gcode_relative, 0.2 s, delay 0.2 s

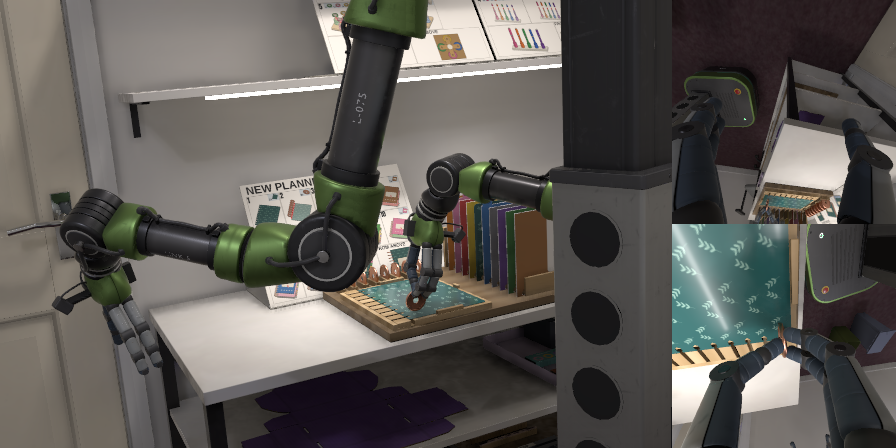R 426 -115 863, -4 27 -96, -97 22 10, 0, tips 0 -8 143, 12 8 146, -12 8 146. L 493 440 893, -2 -21 -98, 100 -7 0, 126, tips 0 75 145, 12 -74 147, -12 -74 147. Base. Camera -581 830 1295, 78 -59 -21, -61 -79 -8

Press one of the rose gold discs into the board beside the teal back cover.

T1 G91 G1 X2.5 Y10.0 Z-3.9 A0.0 B0.2 C0.0 S0.0
T1 M100 (thumb) 0.0 -0.1 1.1
T1 M100 (index) 0.0 -1.2 -1.1
T2 G91 G1 X0.3 Y0.3 Z-0.3
